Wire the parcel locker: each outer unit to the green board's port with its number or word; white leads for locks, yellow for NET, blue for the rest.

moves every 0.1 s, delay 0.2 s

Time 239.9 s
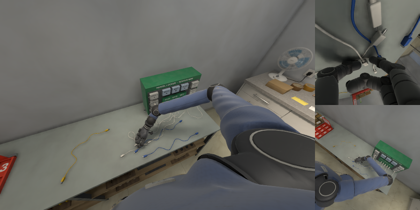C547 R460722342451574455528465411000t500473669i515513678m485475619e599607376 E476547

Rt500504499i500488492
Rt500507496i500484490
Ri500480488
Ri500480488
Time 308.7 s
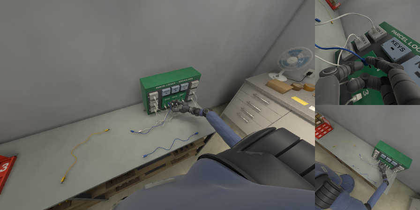C547 R537686429407493536526418552000t500478668i515504673m485475619e637658290 E476547

hold
hold
hold
hold
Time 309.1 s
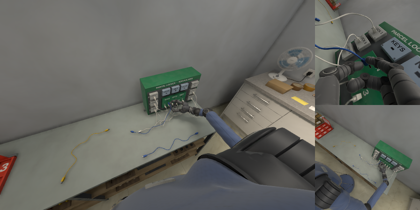C547 R537686429407493536526418552000t500478668i515504673m485475619e637658290 E476547

hold
R498499502
R497499505500499501500
R496498508
R495498510500500501500
R495498509501500501500
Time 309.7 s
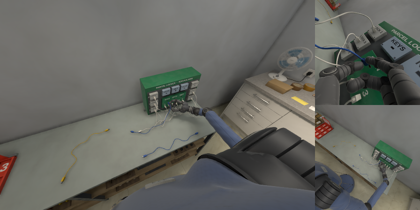C546 R537686431407492535526418552000t500478668i515504673m485475619e636658292 E476547

R496499506
R497498505
R497498503
R498498502
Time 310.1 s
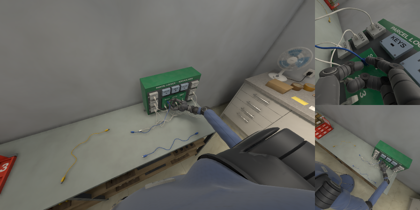C547 R535686435407491535527418551000t500478668i515504673m485475619e634659296 E476547

R498498502
hold
hold
Rt500510501
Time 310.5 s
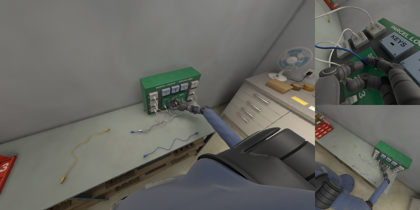C546 R534686436407491534527418551000t500478668i515503672m485475619e633658298 E476547

Rt500519499
Rt500519498
hold
R498497500i500481490
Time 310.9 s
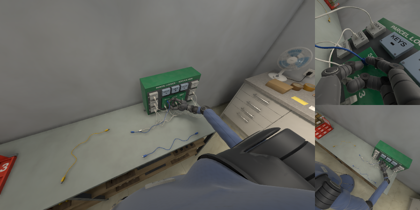C546 R534686436407491535527418551000t500480672i515505673m485475619e633658298 E476547

Ri500480489
hold
hold
hold
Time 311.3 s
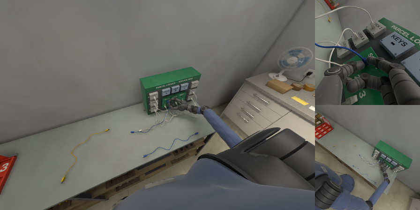C546 R534686436407491535526418551000t500481673i515506673m485475619e633658298 E476547

hold
hold
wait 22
R498498501501500500500
R497499502502500500500
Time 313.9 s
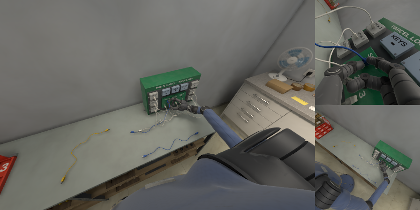C546 R534686436407491535527418551000t500481673i515506673m485475619e633658298 E476547

R496499503502500500500
R496498504
R496498503501501500500
R495498504
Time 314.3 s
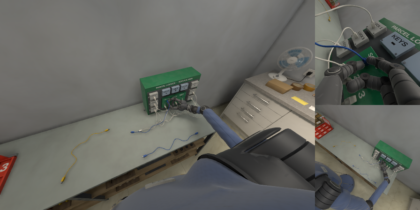C546 R534687437406491534526417550000t500481673i515506673m485475619e632658300 E476547

R494498504
R495498505
hold
hold
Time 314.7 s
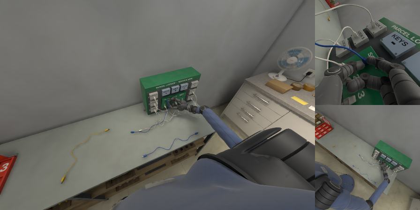C546 R533687438407490534527417549000t500481673i515505672m485475619e632658301 E476547

R498498501
R500498498
hold
R499498499
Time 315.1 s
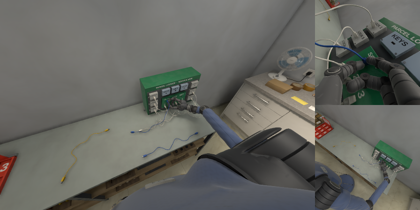C546 R534687438407490534527417549000t500481673i515506673m485475619e632658300 E476547

R499498499
hold
Rt500496499i500508504
Rt500484500i500513507
Rt500487498i500515507
